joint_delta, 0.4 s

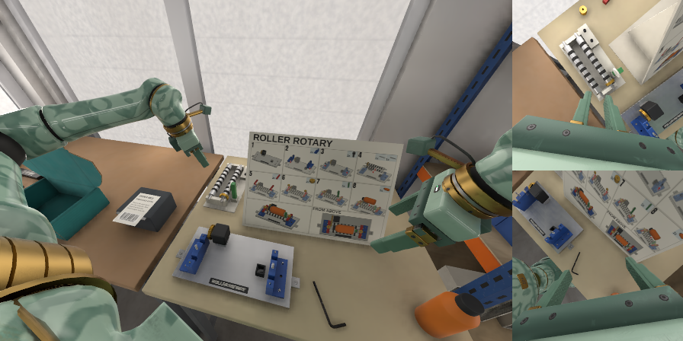R joints 84 30 -59 113 -133 117 -40, 447 -58 223, 9 35 -93, 98 -21 1, 98. L joints 122 86 -109 110 -114 91 -34, 454 436 180, 28 -12 -95, -51 -86 -4, 24. Torso joints 316. Base. Head 32 39. Camera 147 46 513, 66 42 -63, 53 -85 0

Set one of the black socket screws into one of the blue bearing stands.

R500500501500501500500500 L385271492234628427270500 B500500500
